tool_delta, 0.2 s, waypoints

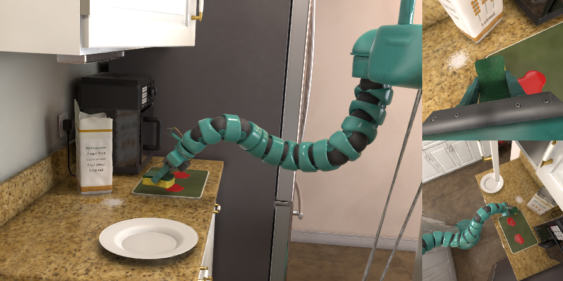R -151 477 1537, -63 75 20, 30 0 95, 52. Camera 545, 1 22 98, 100 -5 0

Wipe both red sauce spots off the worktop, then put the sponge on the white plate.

R489542494495500506499
